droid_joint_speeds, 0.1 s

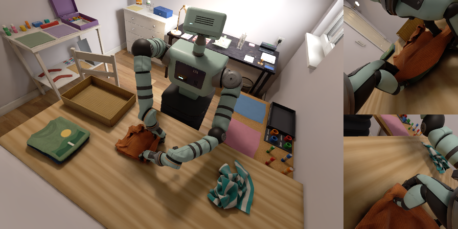R joints 128 16 -142 91 11 30 78, 438 15 17, 3 -22 -98, -15 96 -22, 9, tips 13 31 103, 18 52 104, 4 54 105. L joints 55 21 -25 66 103 -86 -29, 573 37 16, 4 -22 -97, -16 96 -22, 6, tips 14 -35 102, 17 -53 104, 3 -53 104. Torso joints 266. Base. Camera 873 245 794, -62 -24 -75, -49 86 12

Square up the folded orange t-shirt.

[0.05, -0.08, -0.06, -0.02, -0.03, 0.03, 0.03, 1.00, -0.004, 0.014, -0.007, 0.000, 0.000, 0.000, -0.003, -0.010, -0.008, 0.01, -0.02, 0.02, -0.04, 0.03, 0.01, -0.02, 1.00, -0.001, -0.009, -0.008, -0.002, 0.010, 0.001, 0.000, 0.010, -0.003, 0.000, 0.000, 0.000, 0.00]
